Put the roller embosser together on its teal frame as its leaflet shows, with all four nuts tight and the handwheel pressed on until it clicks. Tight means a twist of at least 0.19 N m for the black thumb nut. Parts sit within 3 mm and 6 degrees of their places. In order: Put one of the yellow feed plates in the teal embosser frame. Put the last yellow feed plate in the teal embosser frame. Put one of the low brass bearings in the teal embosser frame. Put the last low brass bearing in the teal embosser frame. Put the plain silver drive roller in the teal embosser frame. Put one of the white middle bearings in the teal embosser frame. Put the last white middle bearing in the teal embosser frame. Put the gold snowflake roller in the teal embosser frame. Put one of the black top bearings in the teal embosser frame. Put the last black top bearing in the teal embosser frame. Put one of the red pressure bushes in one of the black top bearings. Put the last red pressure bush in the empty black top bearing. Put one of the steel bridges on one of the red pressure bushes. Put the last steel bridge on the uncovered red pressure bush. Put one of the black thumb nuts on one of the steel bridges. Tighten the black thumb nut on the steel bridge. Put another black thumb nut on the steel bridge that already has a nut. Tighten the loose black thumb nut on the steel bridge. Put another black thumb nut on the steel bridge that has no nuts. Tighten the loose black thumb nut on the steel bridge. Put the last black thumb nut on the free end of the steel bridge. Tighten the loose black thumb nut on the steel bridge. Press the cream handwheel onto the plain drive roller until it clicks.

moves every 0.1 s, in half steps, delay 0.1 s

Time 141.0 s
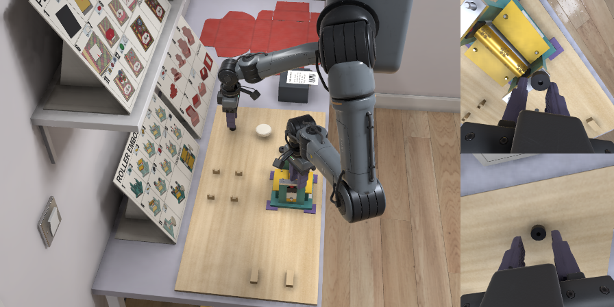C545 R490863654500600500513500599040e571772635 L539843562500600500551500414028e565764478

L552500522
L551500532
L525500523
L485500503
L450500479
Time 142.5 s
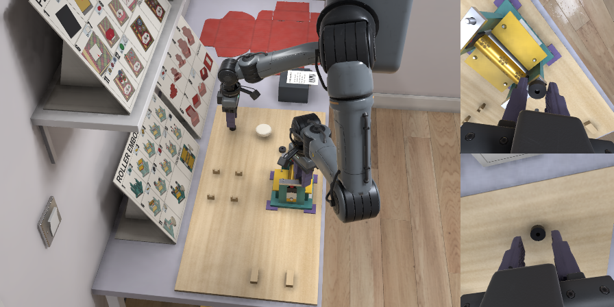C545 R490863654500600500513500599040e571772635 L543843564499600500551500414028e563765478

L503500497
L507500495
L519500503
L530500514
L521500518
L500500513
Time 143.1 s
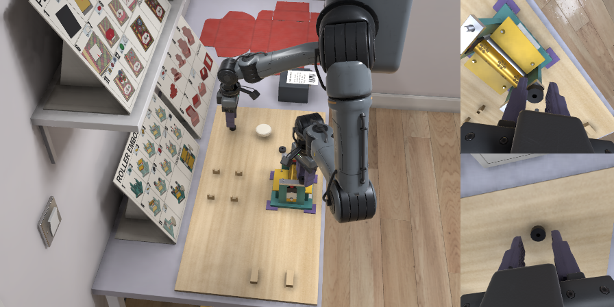C545 R490863654500600500513500599040e571772635 L546843565499600500551501414028e560765478

L464500490
L445500469
L458500470
L493500484
L534500510
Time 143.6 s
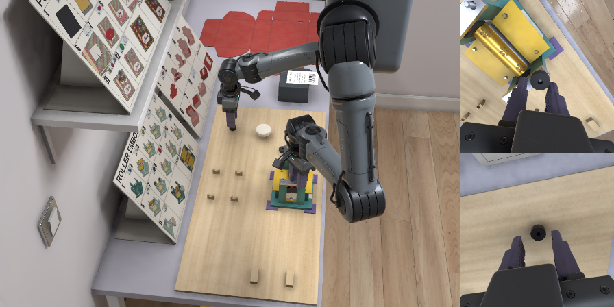C545 R490863654500600500513500599040e571772635 L539843561500600500551500414028e566764478

L555500531
L542500530
L506500518
L464500490
L445498469
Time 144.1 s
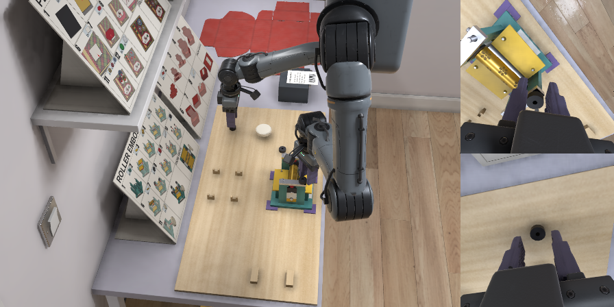C545 R490863654500600500513500599040e571772635 L547843566499600500551500414028e560765480

L458498470
L493500484
L536500510
L555500531
L541500529
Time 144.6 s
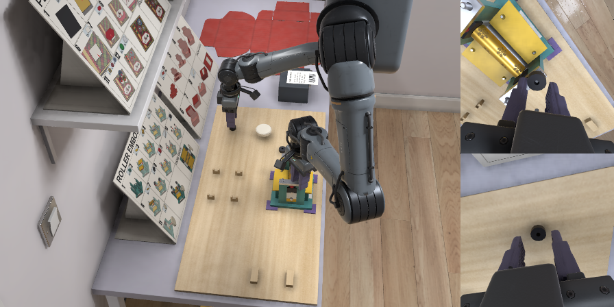C545 R490863654500600500513500599040e571772635 L542843562499600500552501414028e563764477

L506500518
L464500490
L445500469e546492494
L458500470
L493500484
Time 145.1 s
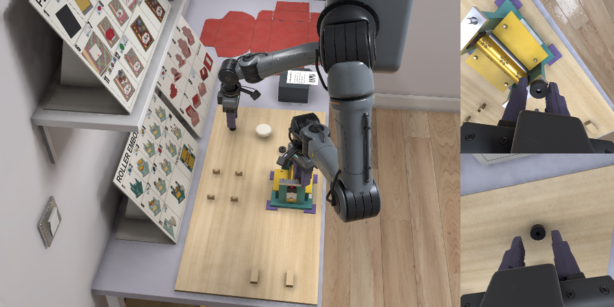C545 R490863654500600500513500599040e571772635 L541843563500600500551500414028e564765479

L534500510
L555500531
L541500529
L506500515
L462500492
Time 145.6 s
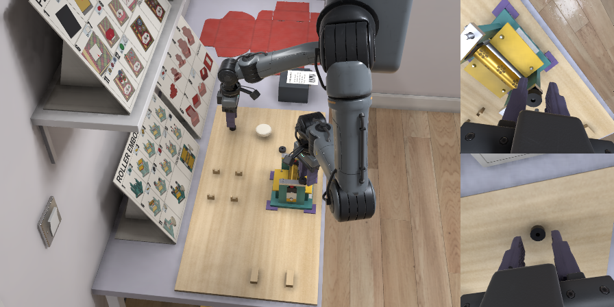C545 R490863654500600500513500599040e571772635 L547843566499600500551500414028e560765479

L445500472
L458498470
L491498482
L535500508
L557500532
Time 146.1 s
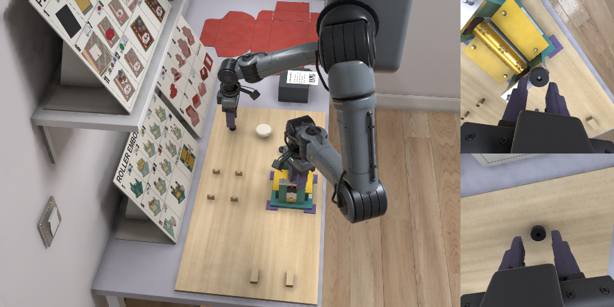C545 R490863654500600500513500599040e571772635 L540843561500600500551500414028e566764477

L541502529
L504500517
L464500490
L445500469
L458500470
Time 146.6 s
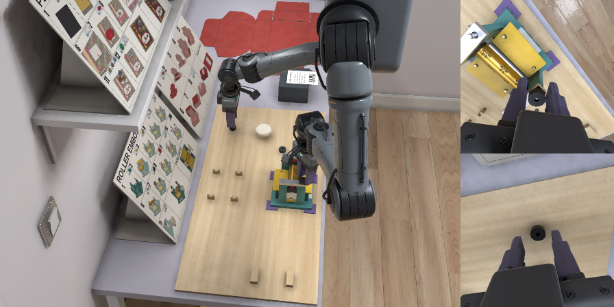C545 R490863654500600500513500599040e571772635 L545843565500600500551500414028e562765479

L490500481
L518500500
L528500513
L524500515
L514500512
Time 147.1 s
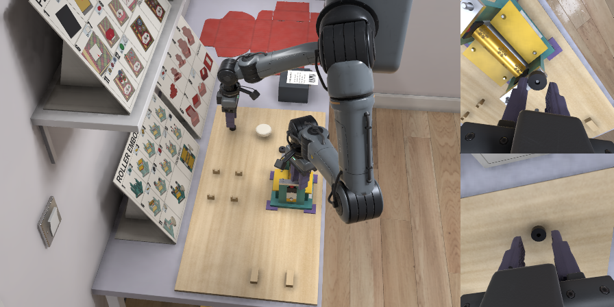C545 R489863654500600500513500599040e571772635 L541843562499600500552501414028e563764477

hold
L499500502
hold
hold
L500500500500500500472
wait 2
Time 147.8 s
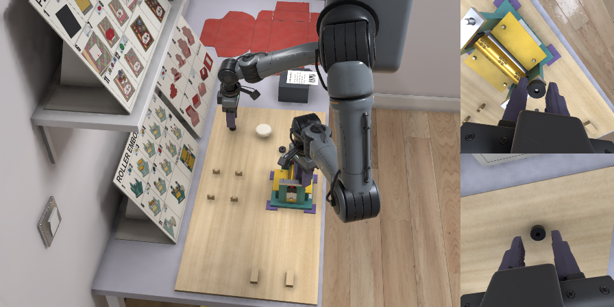C545 R490863654500600500513500599040e571772635 L543843564500600500551500414028e563764478

hold
hold
hold
L498500499500508500500
L498500499500542500500
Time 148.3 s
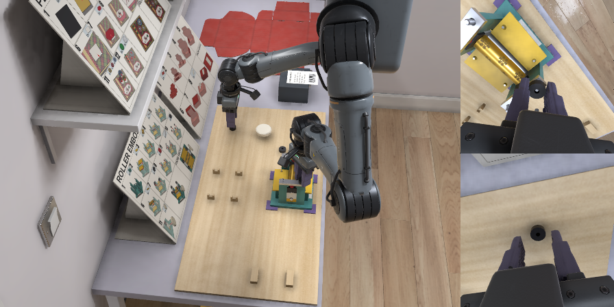C545 R490863654500600500513500599040e571772635 L543843564500600500551500414023e563765478

L498502499500580500500
L498502499500598500500
L498502499500602500500e478502498
L500502500500602500500
L501502498500600500500
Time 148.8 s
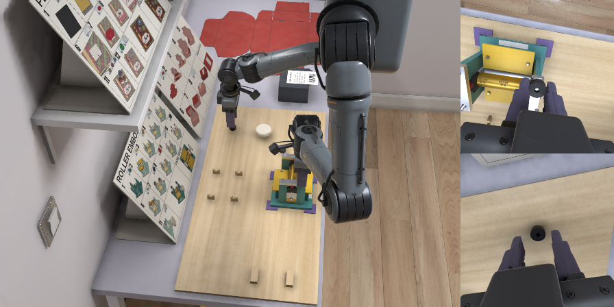C545 R490863654500600500513500599040e571772635 L543843564499600500475500403023e558765478

L501500498500602500500e476502504
L500500497500604500500
L498500499499604502500
L497500500497602500500
L497500500498602499500e466504519
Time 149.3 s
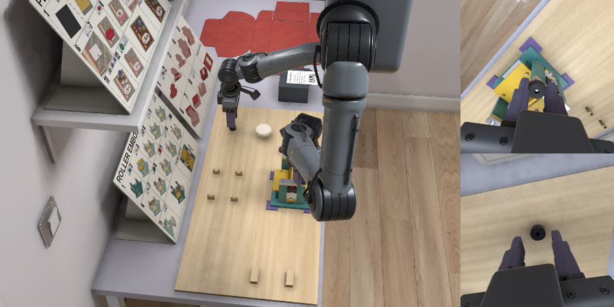C545 R490863654500600500513500599040e571772635 L543843564499600501407499463024e549765479

L498500499500594500500
L497500497499560502500
hold
hold
L499500502500502500500
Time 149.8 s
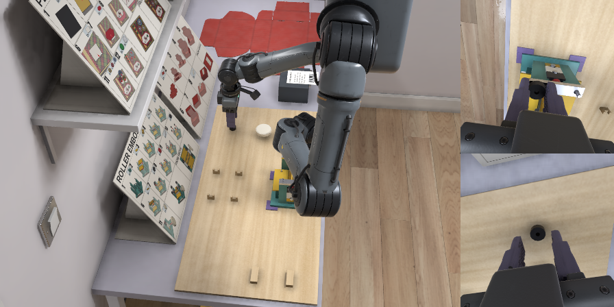C545 R490863654500600500513500599040e571772635 L543843563500600500401500517023e541766482

hold
hold
L499500502500526500500e491500505
L499500502500546500500
L499500502500534500500
hold
